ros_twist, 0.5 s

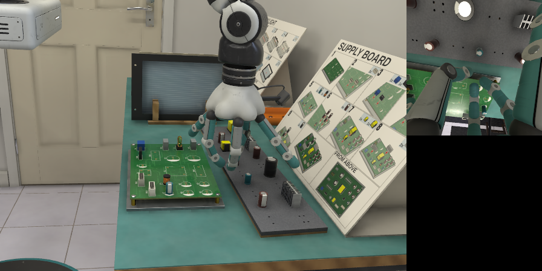R 546 -253 63, 0 -1 -100, -67 -74 1, 19, tips 0 -17 147, 113 -36 129, 10 14 147, -11 14 147, -113 -37 129. Base. Camera 366 -926 376, 17 92 -36, 99 -16 7

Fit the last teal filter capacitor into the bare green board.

twist: {linear: {x: 0.084, y: 0.012, z: -0.013}, angular: {x: 0.01, y: -0.01, z: -1.35}}
gripper: {position: 0.019}
thumb: {thumb_x: 0.000, thumb_y: 0.000, thumb_z: 0.000}
index: {index_x: 0.000, index_y: 0.000, index_z: 0.000}
middle: {middle_x: 0.000, middle_y: 0.000, middle_z: 0.000}
ring: {ring_x: 0.000, ring_y: 0.000, ring_z: 0.000}
little: {little_x: 0.000, little_y: 0.000, little_z: 0.000}
cmd_vel: {linear: {x: 0.000, y: 0.000}, angular: {z: 0.000}}
